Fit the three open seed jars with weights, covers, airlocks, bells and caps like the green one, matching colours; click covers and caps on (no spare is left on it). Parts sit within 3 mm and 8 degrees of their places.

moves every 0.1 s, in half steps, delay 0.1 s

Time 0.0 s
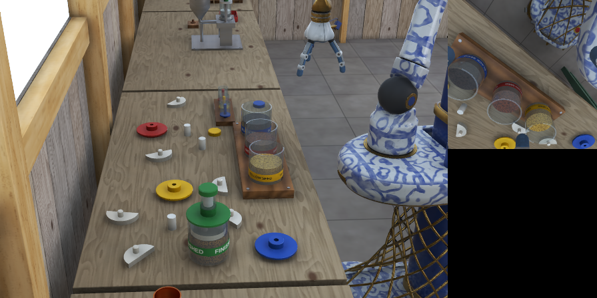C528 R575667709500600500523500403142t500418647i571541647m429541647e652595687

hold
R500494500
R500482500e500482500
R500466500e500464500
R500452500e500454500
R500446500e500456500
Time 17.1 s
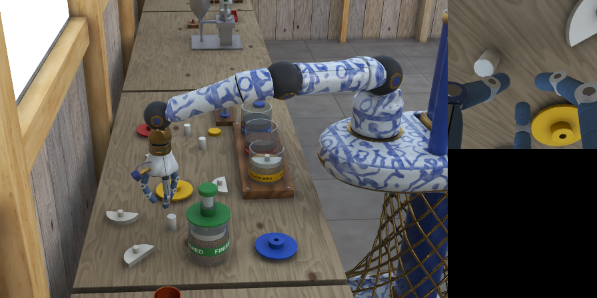C528 R457723601500600500464500593031t500476647i520512647m480512646e535639606

B537521479
B534519480
B529516483
B524513487
B517510490
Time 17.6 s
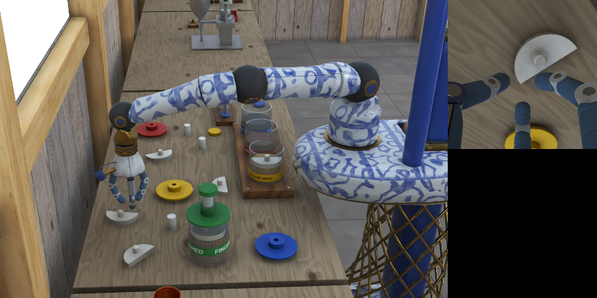C528 R436723600500600500472500596031t500476647i520512647m480512646e515639600

B510506494
hold
hold
R500502500
R497520498
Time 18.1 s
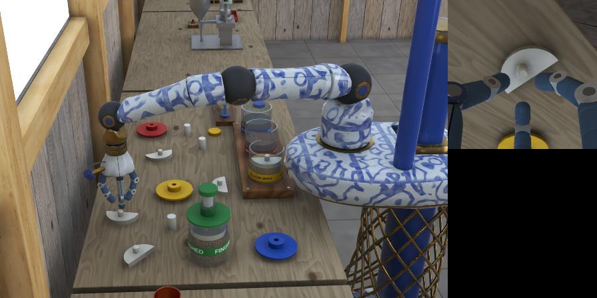C528 R431723601500600500474500596031t500476647i520512647m480512646e509639599

R496538495
R498542499
R500532500
R500520500
hold
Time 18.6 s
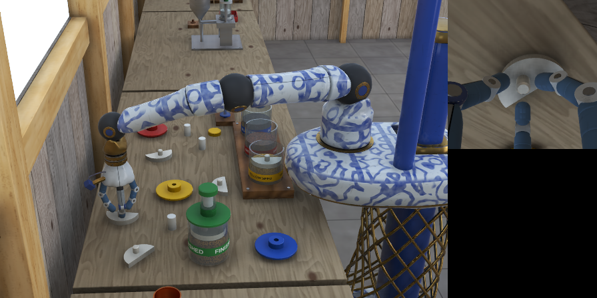C528 R430731600500600500473500596031t500476647i520512647m480512646e508646600

hold
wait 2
R500500500t500503500i498499500m502499500
R499502502t500505500i496497500m503497500
R499502502500502500500t500505500
Rt500505500i496497500m504498500
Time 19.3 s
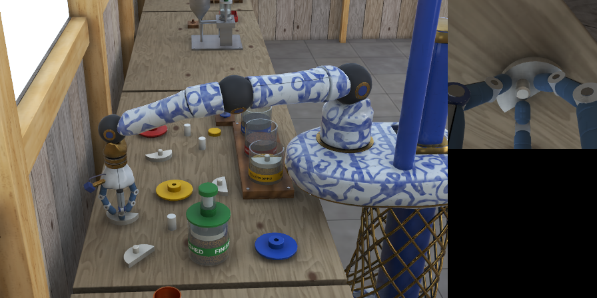C528 R430732600500600500474500596026t500480647i518511647m481511646e508646600

Rt500505500i495498500m504498500
Rt500505500i495498500m504498500
Rt500505500i495498500m504498500
Rt500503500i495497500m504498500
Rt500500499i500499499m504498500
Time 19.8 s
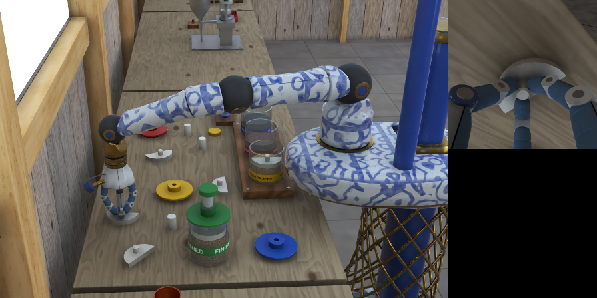C528 R430732600500600500474500597014t500486647i513508647m486508646e508646600

Rt500499499m502499500
R500494500t500510496i489493494m509494495
R502484501t500517493i481489489m516491490
R507470504t500518491i478488487m518489487
R512460510t500516492i480488488
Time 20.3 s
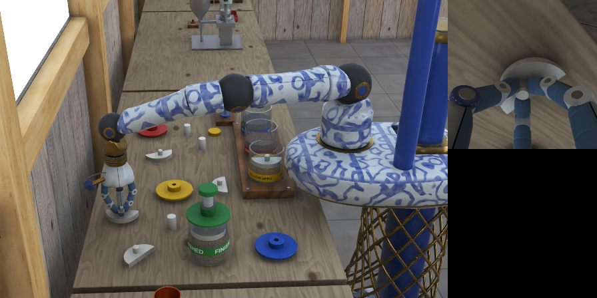C528 R430730600500600500474500597010t500488647i511507646m489507646e508645600

R530450527499498502500t500515492i481488488m517489489
R551444543497496501500i480487487m518489488
R571442559496496499500t500516491i479487486m519488487
R585446571497496498500e540402493
R594450579497496498500m518489487e544406503
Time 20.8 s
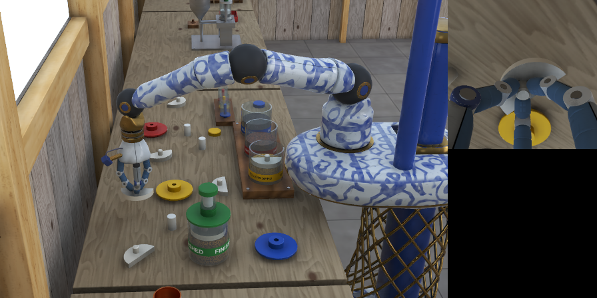C528 R445715613499600497471503596009t500488646i511507647m489507646e517619595

R597452581495496497500i480487487m518489488e541412518
R597458581495494497500
R596460583495494497500
R596464583497496498500
R596466583497496498500
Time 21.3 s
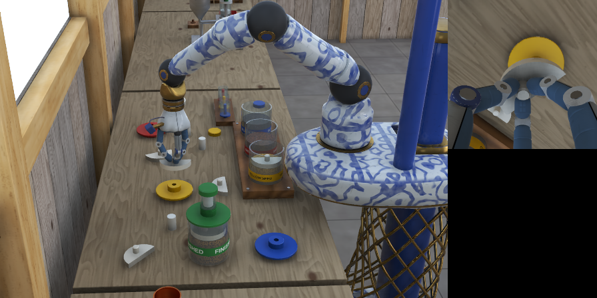C528 R471705633499600491467508594009t500488646i511507647m489507646e529596603

R600468585495496497500
R600470588494494498500e536450550
R600472588494494498500t500515492i481488488
R600474585495496497500
R598476584495496497500
